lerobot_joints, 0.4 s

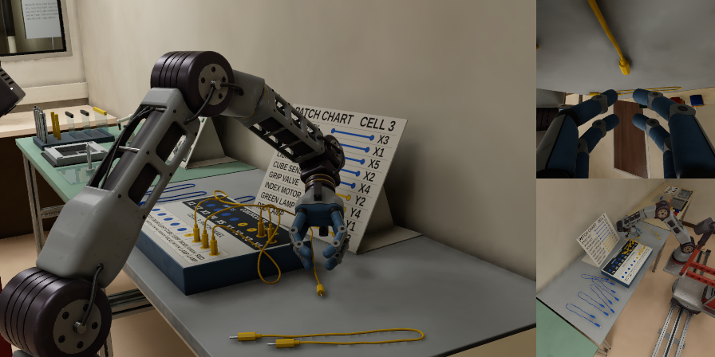R joints -21 40 86 -30 103 62, 791 53 69, -46 -70 -55, 83 -55 1, 18, tips 18 -17 147, 18 17 146, -18 17 147, -18 -17 146. Torso joints 195. Base. Camera 203 -1000 510, 42 88 -23, 90 -44 -6
{"j1.pos": -21.3, "j2.pos": 39.7, "j3.pos": 86.4, "j4.pos": -29.9, "j5.pos": 103.0, "j6.pos": 62.0, "grip.pos": 14, "thumb_x.pos": 18.3, "thumb_y.pos": -17.0, "thumb_z.pos": 146.7, "index_x.pos": 18.4, "index_y.pos": 16.9, "index_z.pos": 146.4, "middle_x.pos": -18.4, "middle_y.pos": 16.5, "middle_z.pos": 146.9, "ring_x.pos": -18.4, "ring_y.pos": -16.8, "ring_z.pos": 146.5, "t1.pos": 194.9, "forward.pos": 0.0, "left.pos": 0.0, "turn_left.pos": 0.0}

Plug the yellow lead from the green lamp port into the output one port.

{"j1.pos": -21.2, "j2.pos": 41.8, "j3.pos": 87.6, "j4.pos": -29.7, "j5.pos": 100.1, "j6.pos": 63.6, "grip.pos": 14, "thumb_x.pos": 18.3, "thumb_y.pos": -17.3, "thumb_z.pos": 147.0, "index_x.pos": 18.4, "index_y.pos": 16.6, "index_z.pos": 146.4, "middle_x.pos": -18.4, "middle_y.pos": 16.6, "middle_z.pos": 146.8, "ring_x.pos": -18.4, "ring_y.pos": -16.9, "ring_z.pos": 146.4, "t1.pos": 194.9, "forward.pos": 0.0, "left.pos": 0.0, "turn_left.pos": 0.0}
